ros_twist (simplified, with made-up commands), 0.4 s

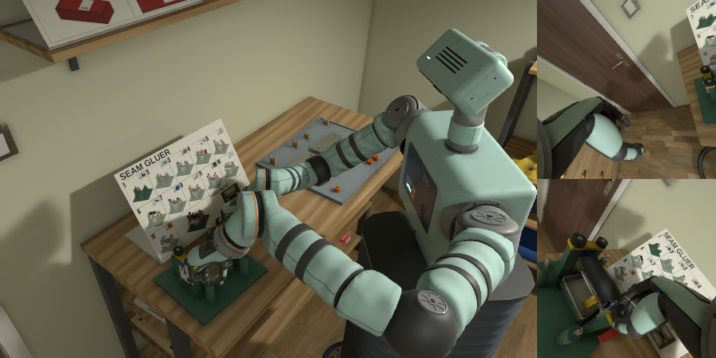R 524 -98 158, -1 1 -100, 90 -44 -1, 18, tips 12 23 104, 20 53 104, 5 54 104. L 558 233 347, 0 0 -100, -100 0 0, 21, tips 13 -16 104, 13 -62 105, 5 -37 62. Base. Camera 463 763 992, -3 -79 -61, -100 4 0

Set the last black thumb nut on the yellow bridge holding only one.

right_twist: {linear: {x: 0.001, y: 0.001, z: 0.003}, angular: {x: 0.00, y: -0.01, z: 0.38}}
right_gripper: {position: 0.021}
right_thumb: {thumb_x: -0.006, thumb_y: -0.060, thumb_z: 0.020}
right_index: {index_x: 0.004, index_y: 0.028, index_z: 0.008}
right_middle: {middle_x: 0.000, middle_y: 0.037, middle_z: 0.014}
left_twist: {linear: {x: 0.001, y: 0.001, z: 0.000}, angular: {x: 0.00, y: 0.00, z: 0.00}}
left_gripper: {position: 0.021}
left_thumb: {thumb_x: 0.000, thumb_y: 0.000, thumb_z: 0.000}
left_index: {index_x: 0.000, index_y: 0.000, index_z: 0.000}
left_middle: {middle_x: 0.000, middle_y: 0.000, middle_z: 0.000}
cmd_vel: {linear: {x: 0.000, y: 0.000}, angular: {z: 0.000}}
